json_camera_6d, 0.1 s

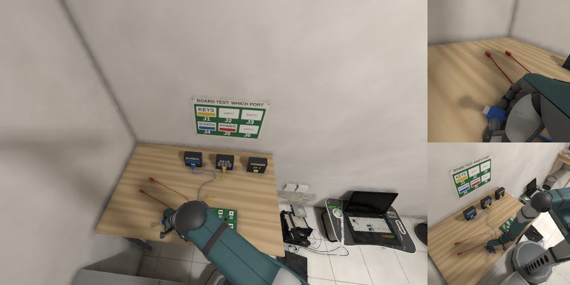R -263 425 938, -48 66 58, -28 -74 61, 9, tips 18 28 106, 18 61 108, 7 43 74. Base. Head 38 51. Camera 993, 0 -63 -77
{"arm": {"position": [-0.263, 0.425, 0.938], "rotation": [-0.833, -0.133, -0.538, -0.278, -0.740, 0.613], "gripper": 0.009, "thumb": [0.018, 0.028, 0.106], "index": [0.018, 0.061, 0.108], "middle": [0.007, 0.043, 0.074]}, "base": [0.000, 0.000, 0.000], "head": [0.662, 0.883]}

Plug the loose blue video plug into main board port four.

{"arm": {"position": [-0.263, 0.425, 0.938], "rotation": [-0.833, -0.132, -0.537, -0.277, -0.740, 0.613], "gripper": 0.000, "thumb": [0.019, 0.041, 0.101], "index": [0.020, 0.050, 0.102], "middle": [0.007, 0.043, 0.071]}, "base": [0.000, 0.000, 0.000], "head": [0.662, 0.883]}
